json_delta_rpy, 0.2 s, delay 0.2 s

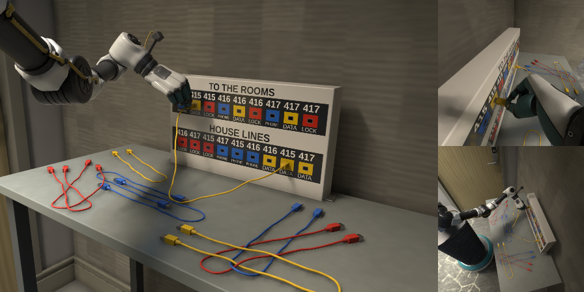R 614 -442 1065, 46 -37 -81, -63 -77 0, 0, tips 15 42 123, 17 53 125, 6 44 71, -10 40 63, -21 40 57. Base. Camera -436 -512 1219, 97 -3 -26, -2 -100 3

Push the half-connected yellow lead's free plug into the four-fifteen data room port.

{"arm": {"position": {"x": 4.3, "y": -1.0, "z": 0.8}, "rotation": {"roll": 0.0, "pitch": -0.1, "yaw": 0.0}, "thumb": {"thumb_x": 0.7, "thumb_y": 2.5, "thumb_z": -1.9}, "index": {"index_x": 0.5, "index_y": -3.2, "index_z": -1.7}, "middle": {"middle_x": 0.0, "middle_y": 0.1, "middle_z": -1.6}, "ring": {"ring_x": 0.0, "ring_y": 0.1, "ring_z": -1.1}, "little": {"little_x": -0.3, "little_y": 1.1, "little_z": -1.1}}}
